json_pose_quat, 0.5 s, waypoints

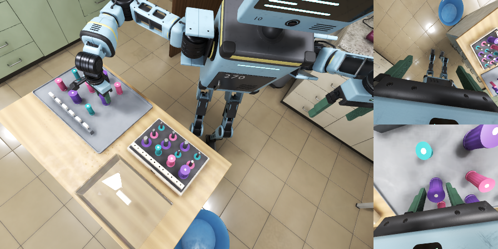R 183 -633 933, 0 0 -100, -62 -79 0, 50. L 413 129 1284, 0 0 -100, 0 -100 0, 110. Base. Camera 695 -343 1692, -46 11 -88, -1 99 13
{"right": {"position": [0.183, -0.633, 0.933], "rotation": [0.001, 0.946, -0.325, 0.001], "gripper": 0.050}, "left": {"position": [0.413, 0.129, 1.284], "rotation": [0.000, -1.000, 0.000, 0.001], "gripper": 0.110}, "base": [0.000, 0.000, 0.000]}

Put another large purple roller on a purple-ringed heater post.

{"right": {"position": [0.182, -0.633, 0.925], "rotation": [0.001, 0.945, -0.326, 0.001], "gripper": 0.026}, "left": {"position": [0.412, 0.129, 1.285]}}
